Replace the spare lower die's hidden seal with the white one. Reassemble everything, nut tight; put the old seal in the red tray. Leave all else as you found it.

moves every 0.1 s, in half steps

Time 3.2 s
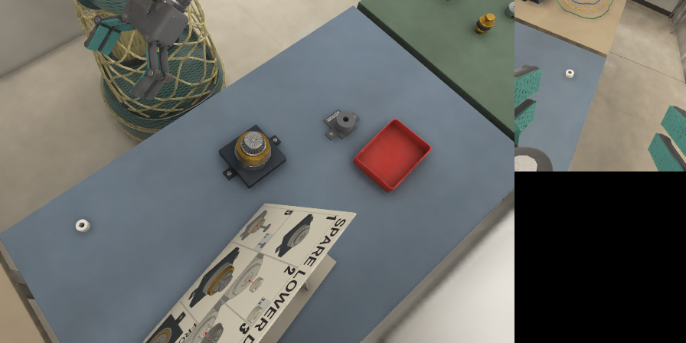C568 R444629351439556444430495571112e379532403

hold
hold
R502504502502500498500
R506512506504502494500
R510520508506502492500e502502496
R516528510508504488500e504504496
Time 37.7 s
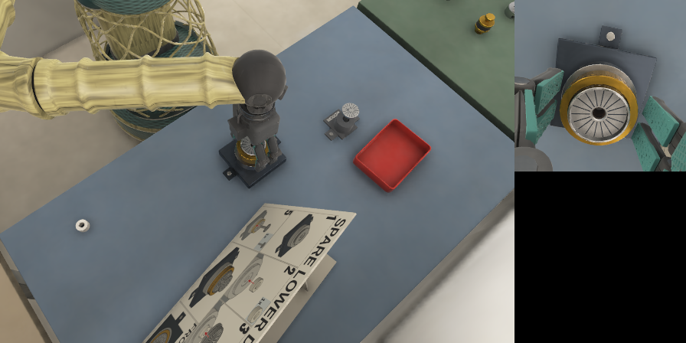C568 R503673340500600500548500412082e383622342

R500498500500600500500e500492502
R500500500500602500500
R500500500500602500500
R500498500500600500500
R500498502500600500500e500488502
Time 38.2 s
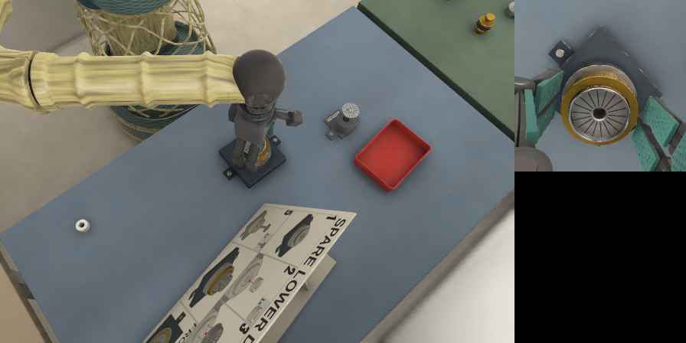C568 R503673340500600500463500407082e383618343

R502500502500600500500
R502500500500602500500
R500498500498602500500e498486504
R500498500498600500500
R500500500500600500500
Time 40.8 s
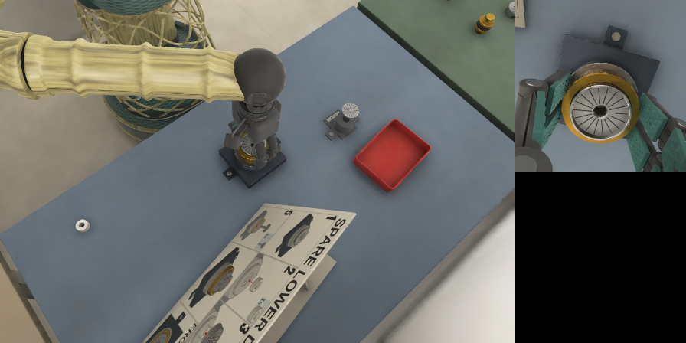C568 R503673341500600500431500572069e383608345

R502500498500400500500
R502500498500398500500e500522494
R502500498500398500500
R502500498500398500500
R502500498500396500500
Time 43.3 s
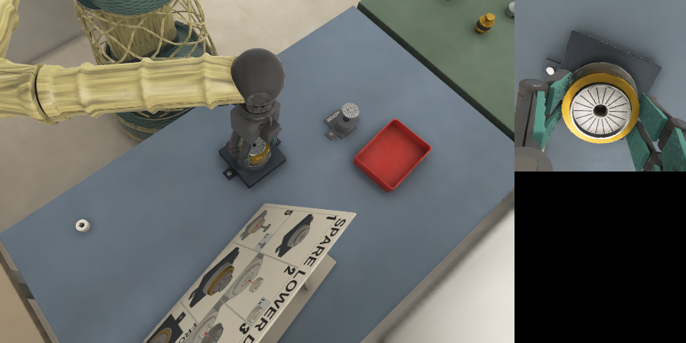C568 R503673340500600500564500577069e383626341

R502502502500408502500
R502502502500424502500
R502502502500448500500
R502502500500478500500
hold
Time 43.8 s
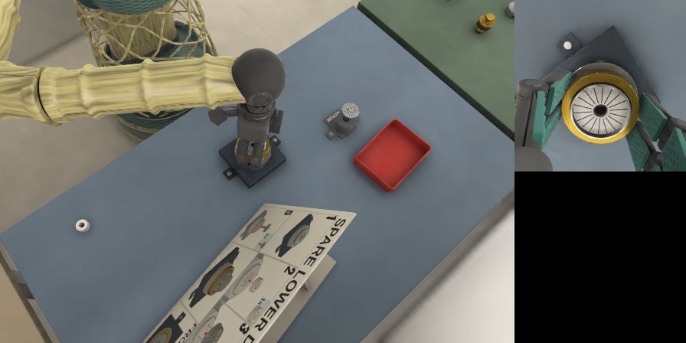C568 R503673340500600500520500598069e383628341

hold
R500502500500500500513
hold
hold
hold
R500498502500506500500
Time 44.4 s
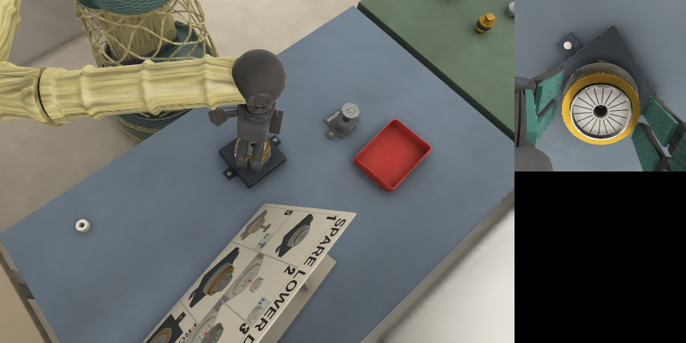C568 R503673340500600500520500598082e383628341

R500498502500530500500
R502500500500556500500
R500500500500580500500e500500500
R500500500500594500500
R500500500500600500500
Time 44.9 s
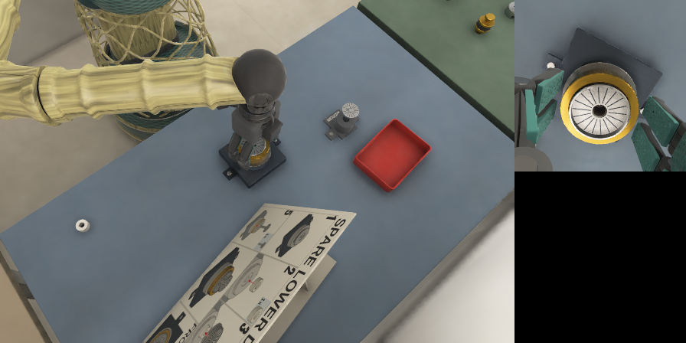C568 R503673340500600500571500570082e383627341

R500498502500600500500
R500498502500600500500e500490502
R500498500498600500500
R500500500500602500500e500496500
R502498500500600500500
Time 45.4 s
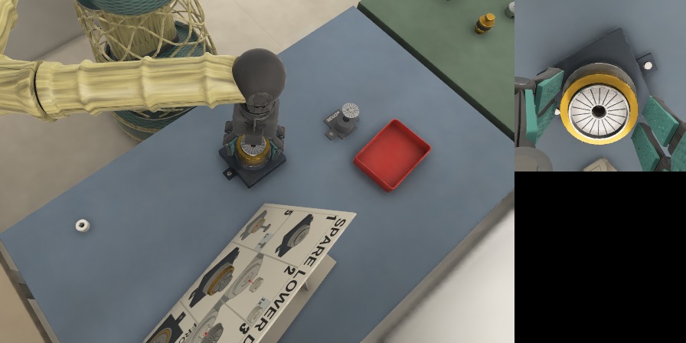C568 R503673340500600500598500481082e383624342

R500500500500600500500
R500500500500600500500
R500498500500602500500e498492502
R500498502500600500500
R500500502500600500500
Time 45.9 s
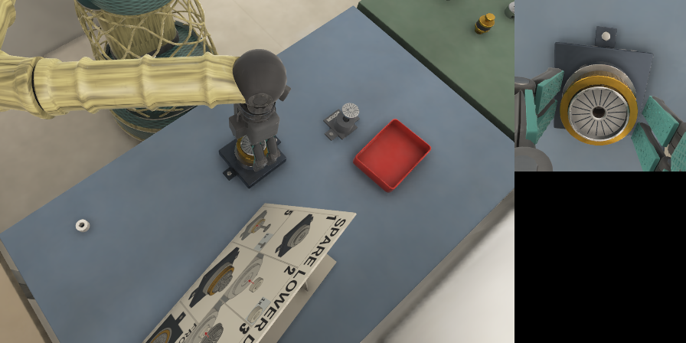C568 R503673340500600500541501409082e383621342

R500498500498600500500e498488502
R500500500498602500500
R500500500500600500500
R500498502500600500500e500490502
R502500502500600500500
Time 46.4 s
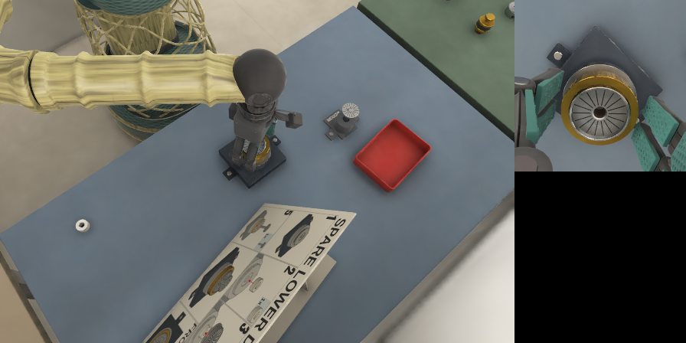C568 R503673340500600500448500414082e383618343

R502500500500602500500
R500498500500600500500
R500498502498602500500e498488502
R500500500498600500500
R500500500500600500500
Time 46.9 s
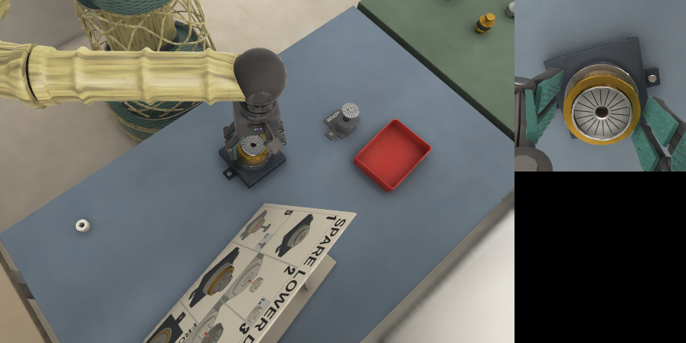C568 R503673340500600500400500494082e383614344

R500498502500602500500
R500498502500600500500
R502500500500600500500e500486504
R502498500500598500500
R500498500500588500500
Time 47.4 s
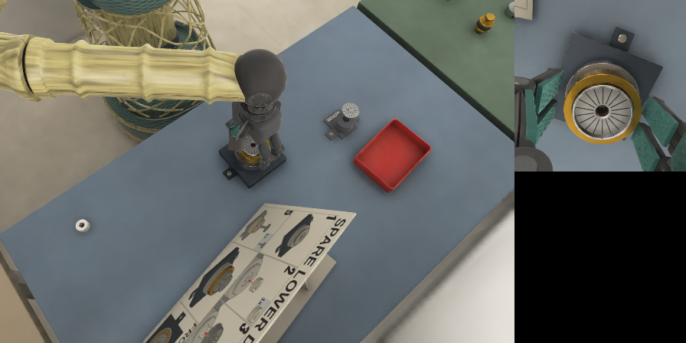C568 R504673340500600500438499578082e383608345

R500498502498572500500
R500500500498544500500e500496502
R500500500500516500500
hold
hold
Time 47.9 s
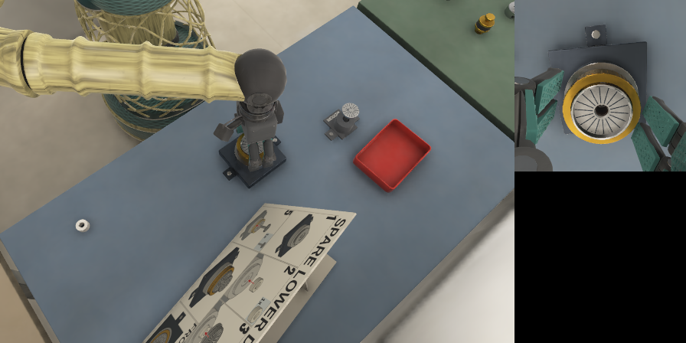C568 R503673340500600500469500595082e383607346

hold
hold
R500500500500500500471
hold
hold
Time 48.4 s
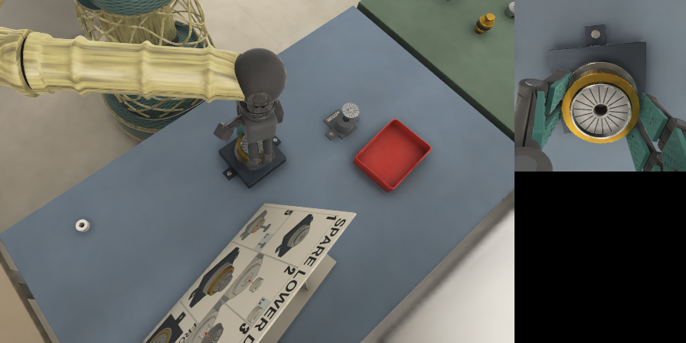C568 R503673341500600500469500595069e383607346

hold
R500500500500490500500
R500500500500464500500
R500500500500438500500
R500500498500418500500
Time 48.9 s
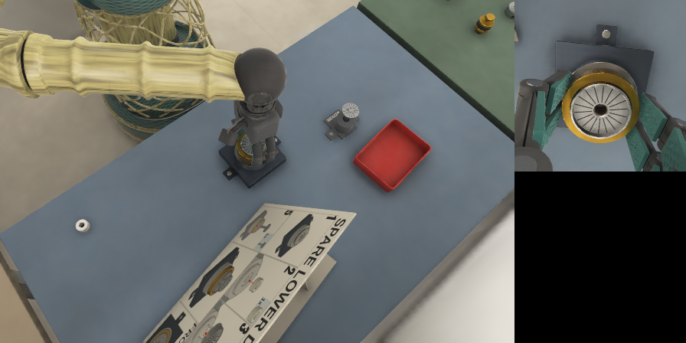C568 R503673341500600500446500584068e383608345

R500500498500404500500e498520494
R502500498500398500500
R502500498500398500500
R502500498500398500500e500522494
R502500498500400500500
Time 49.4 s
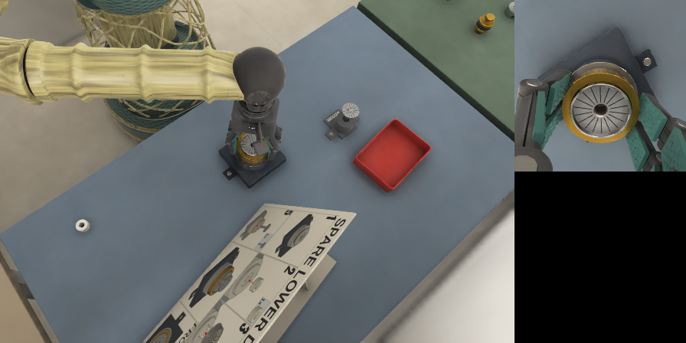C568 R503673341500600500400500505068e382613344

R502500496500400500500
R504500498500398500500
R504500498500398500500e502520496
R504500498500400500500
R504500498500400500500
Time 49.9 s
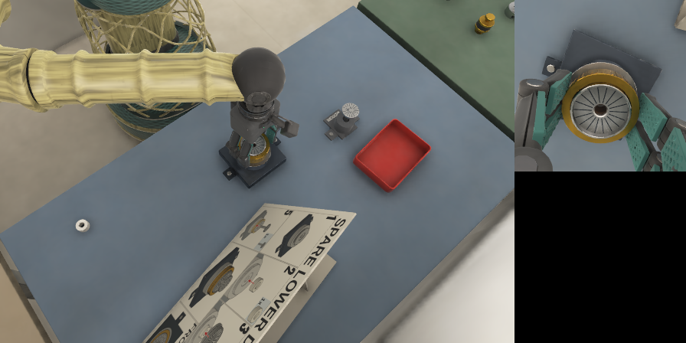C568 R503672341500600500439500421068e382617343

R504500498500398500500e502516498
R504500498500398500500
R506500500500398500500
R506500500500398498500e502518496
R506500500502398498500
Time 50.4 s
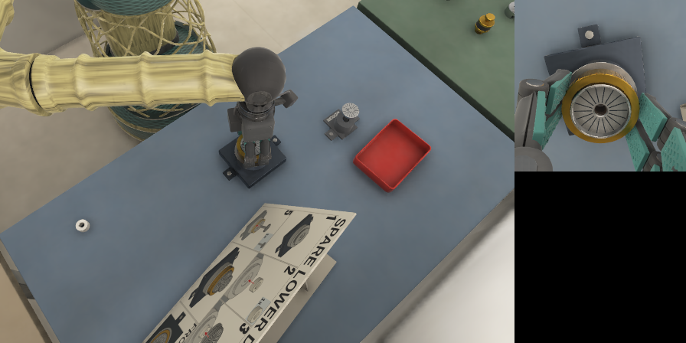C568 R503672340499600499530500405068e383621342

R504500500502398500500
R506500500502398500500
R504500502502400500500e504516498
R504500502502400500500
R504500502502400500500
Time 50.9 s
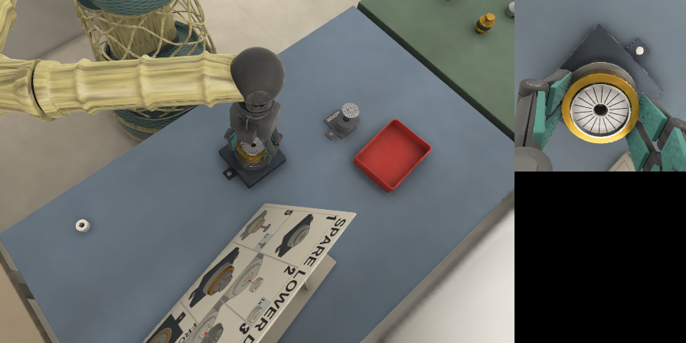C568 R503672340500600499595499470068e382624342

R504500502502398502500
R504500502502398502500e506516498
R504500502500398502500
R504500502500400502500
R502500502500398502500
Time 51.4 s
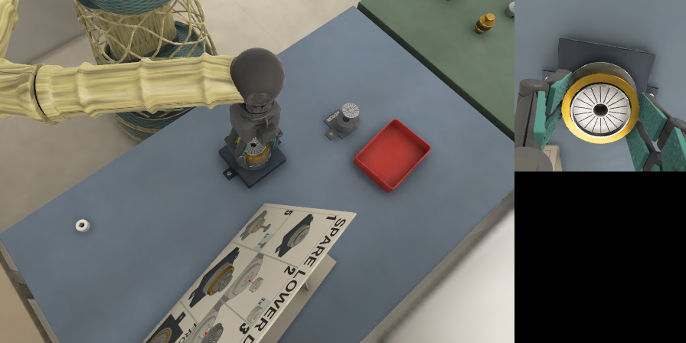C568 R503672340501600500584499554068e383626341

R502500502500400502500e504512500
R502500502500414502500
R502502502500434500500
R502502502500462500500
hold
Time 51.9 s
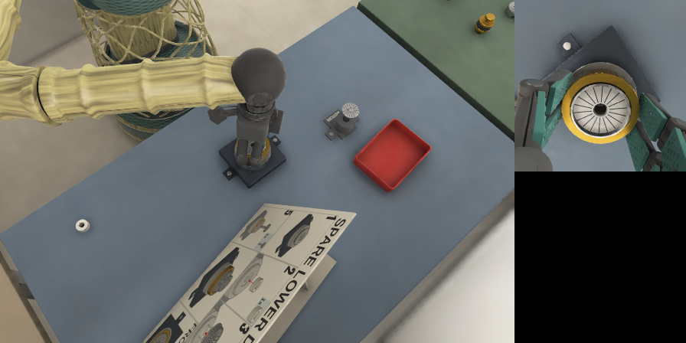C568 R503672340500600500521500598068e383628341

hold
R502502502500502500514
hold
hold
hold
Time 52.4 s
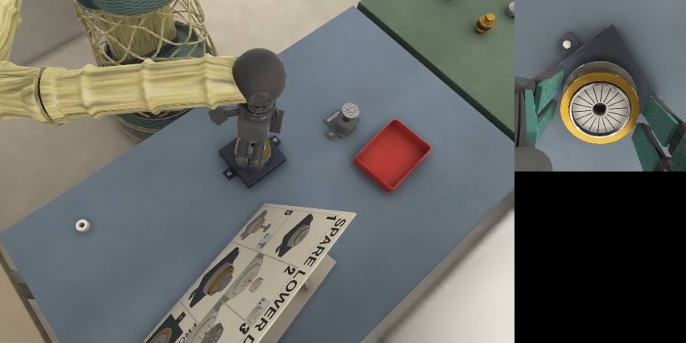C568 R504672341500600500521500598082e384628341

R500498500500504500500
R500498500500526500500
R500500500498554500500
R500500500498578500500e496466504
R500498500500594500500
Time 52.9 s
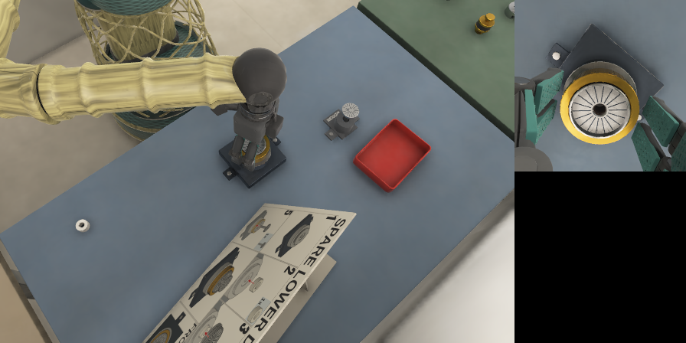C568 R504673340500600500555500583082e383625342

R500496502500598500500
R500500500500600500500
R500500500500602500500
R500498500500602498500
R500498500500600500500
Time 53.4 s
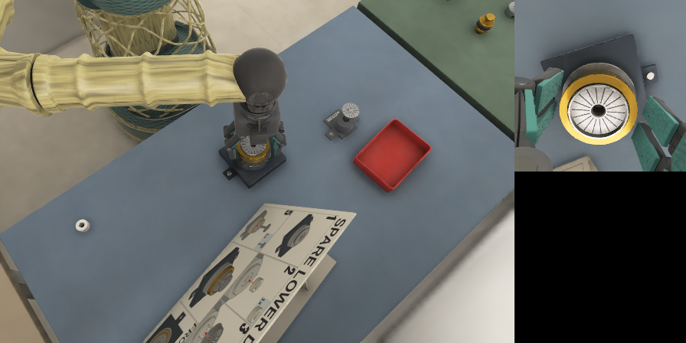C568 R504672340500600500599500512082e383619343

R500498500500602500500
R500500502500602500500e500490502
R500500502500600500500
R500498500500600500500
R500498500500600500500
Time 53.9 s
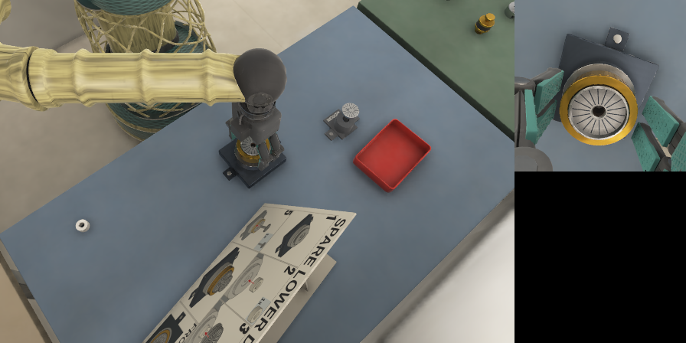C568 R503672340500600500566500425082e383615343

R500500502500598500500e500490502
R502500500498600500500
R502500500498602500500
R500498502500600500500
R500498502500600500500e498486504
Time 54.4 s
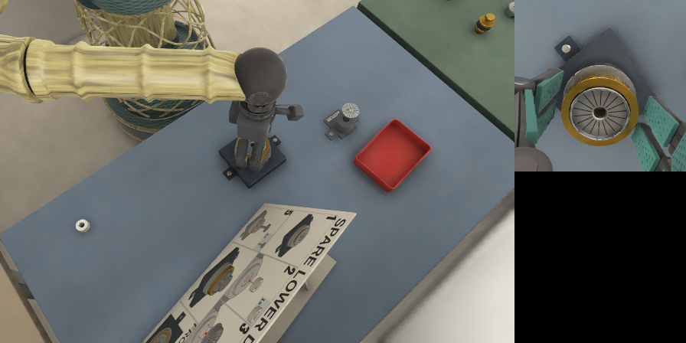C568 R504672341499600500467500406082e383610345

R500498500500600498500
R500498500500600500500
R500498500500602500500
R502500502500600500500e502482506
R500500500500600500500
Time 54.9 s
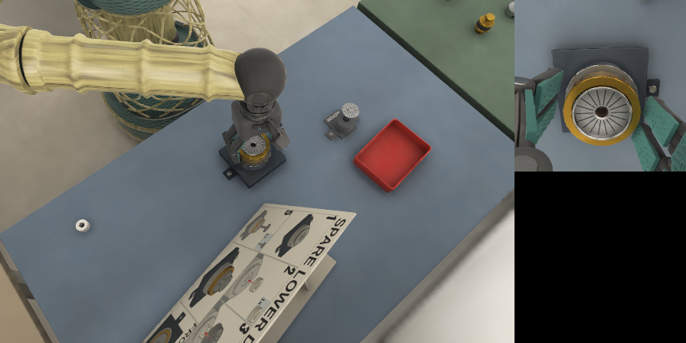C568 R504672340500600500404500473082e383605346

R500500500500602500500
R500498500498602500500e502476508
R500498500498600500500
R500500500500600500500
R500498500500600500500
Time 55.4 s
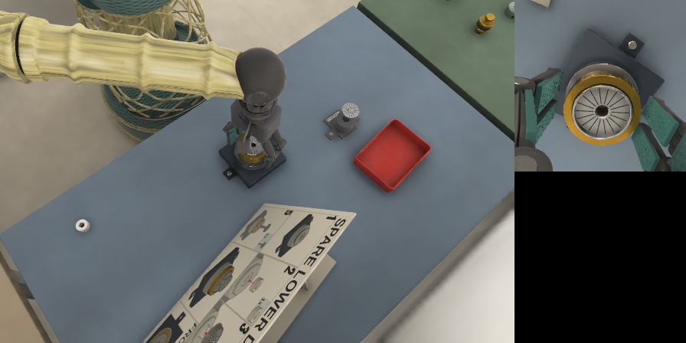C568 R504673340500600500423500564082e384599348

R500498502500590500500e502482508
R500498502500572500500
R500500500500546500500
R500498500500518500500
hold
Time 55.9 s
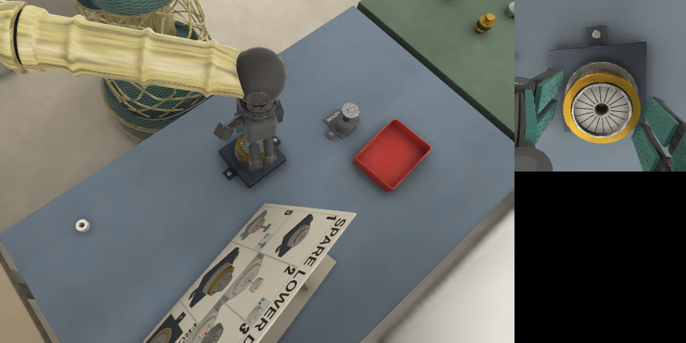C568 R504672340500600500469500595082e385595350

R500500500
R500500500500500500471
hold
hold
R502500498
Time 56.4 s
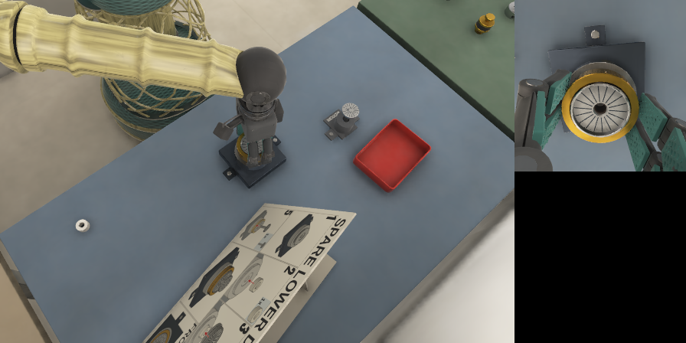C568 R503672341500600500469500595068e385595350

R502500498500498500500
R502500498500480500500
R502500498500454500500
R502500498500428500500
R502500498500410500500
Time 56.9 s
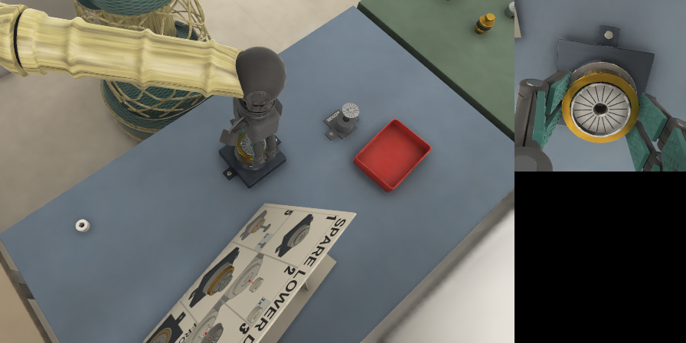C568 R503672341500600500441500581068e384597349

R502500498500400500500e494530488
R502500498500398500500
R502500498500398500500
R502500498500398500500
R504500498500398500500
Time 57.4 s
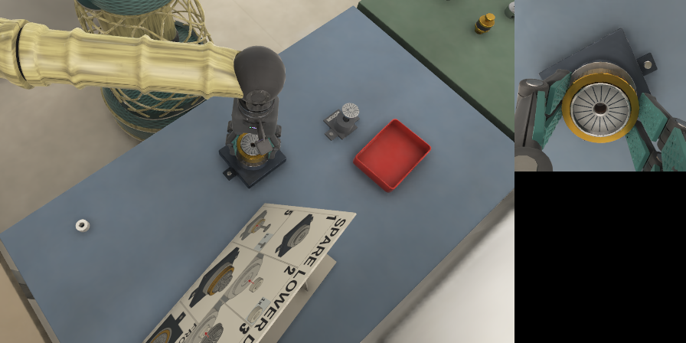C568 R503672341500600500400500508068e383603347

R504500498500396500500e500530490
R504500498500398500500
R504498498500398500500
R504498498500398500500
R504498498500398500500
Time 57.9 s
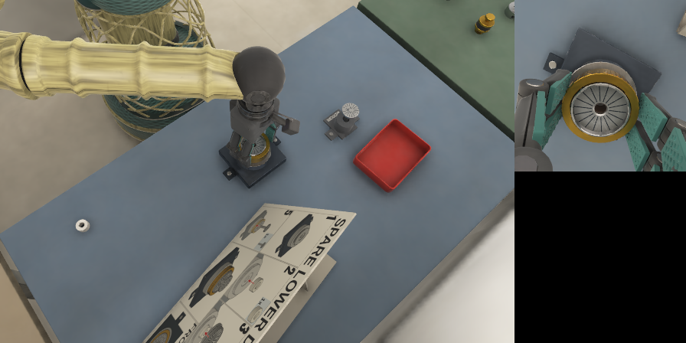C568 R503672341500600500437500423068e382609345

R506498498500398500500e502524494
R506498500500398500500
R506498500500398498500
R506498500500396498500
R504498500502396498500
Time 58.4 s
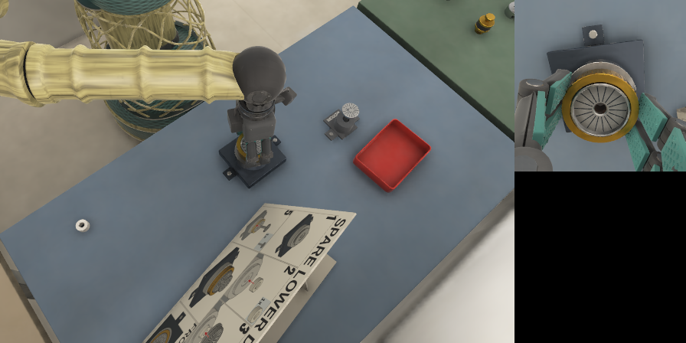C568 R503672340499600500536500407068e383614344

R504498500502396500500e500520496
R504498502502398500500
R504498502502398500500
R504498502502398500500
R504498502502398500500e504520496
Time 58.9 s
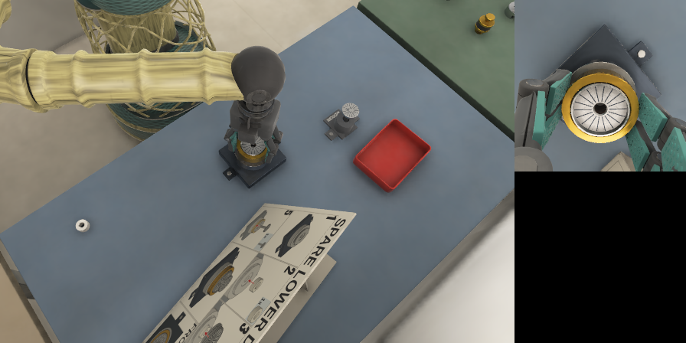C568 R503672340500600499597500478068e382618343

R504498502502398500500
R504496502500396502500
R504496502500398502500
R502496502500398500500e504514498
R502498502500396500500
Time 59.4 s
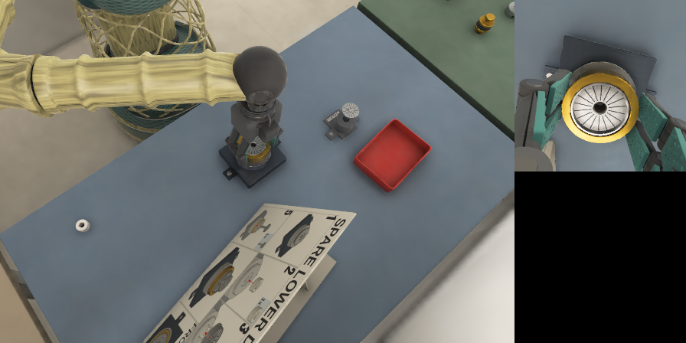C568 R503671340500600500574500568068e383621342

R502498502500406500500
R502498502500422500500
R502498500500446500500
R500498500500474500500
hold
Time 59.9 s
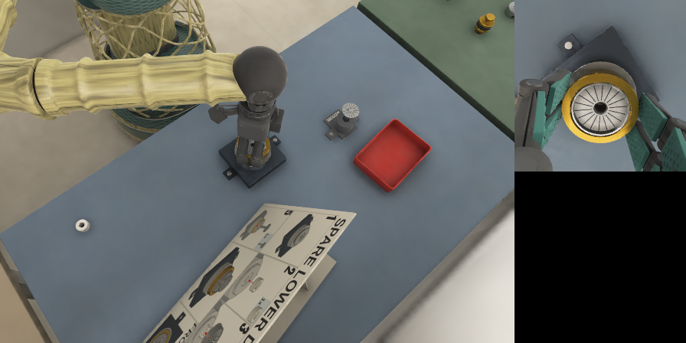C568 R503671340499600500520500598068e383623342

hold
R502478500e500496502
R502460500e502492502
R500446502e500480504
R494442502500502500500
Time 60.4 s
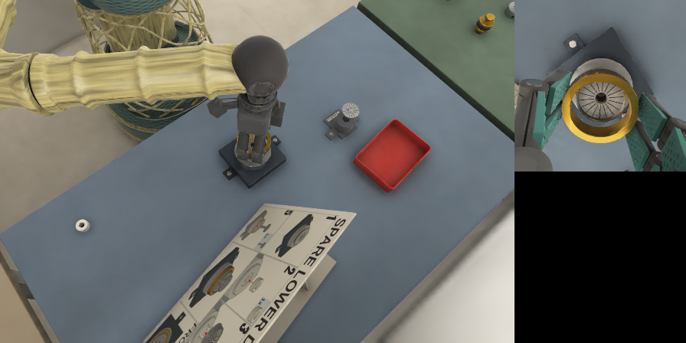C568 R503664340500600500521500598068e383620342

R478452498500510500500
R462464492500520500500
R446480488500528500500
R436490486502532500500
R432498486502532500500
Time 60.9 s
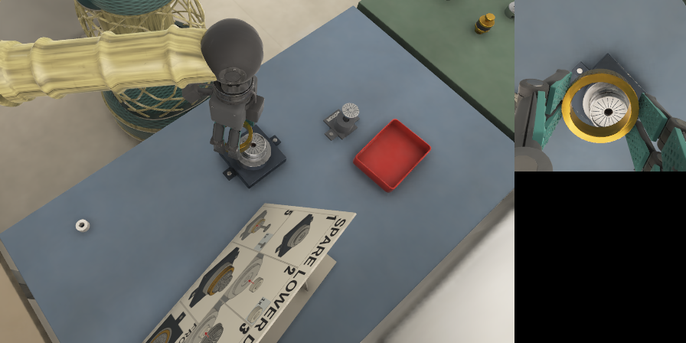C568 R492656338500600500540500592068e372616342

R432504486500534500500
R432516486500534502500
R432530486500532502500e436522498
R440548488500528500500
R450562490500524500500
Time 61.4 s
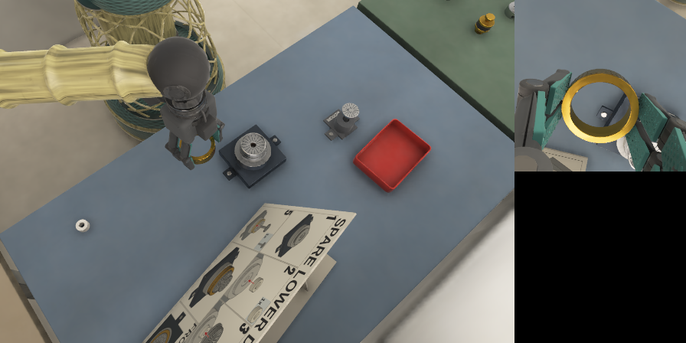C568 R474663334500600499566500575068e354620342

R466570494502518502500
R480572498502512502500
R490564498500506500500
R494550500
R498534500
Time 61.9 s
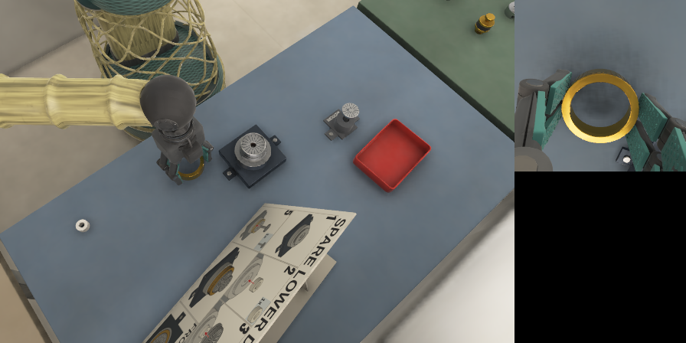C568 R468681333500600500573500568068e348627342

R500520502
R502508502
hold
hold
R500504500500500500517
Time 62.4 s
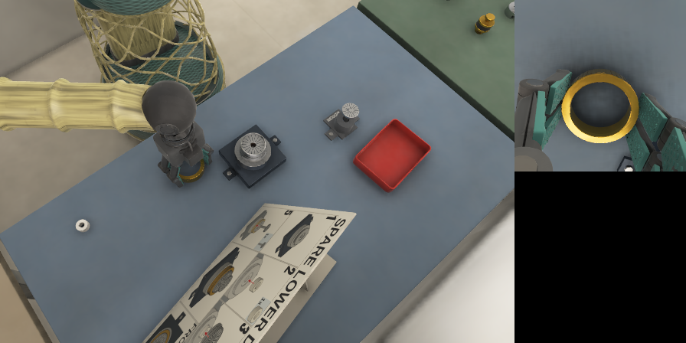C568 R468684333500600500573500568068e347628342

hold
hold
hold
R502494502
R502478502e502498500
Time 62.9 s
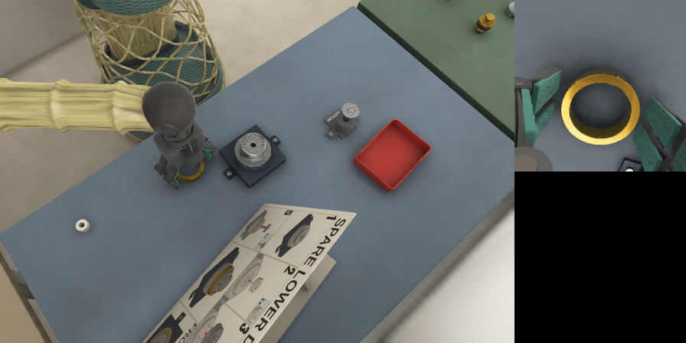C568 R468684333500600500573500568085e347629342

R502456500500502500500
R506434502498516498500
R514418504496532496497
R526424504496556494500
R534442506496578490496e522472502
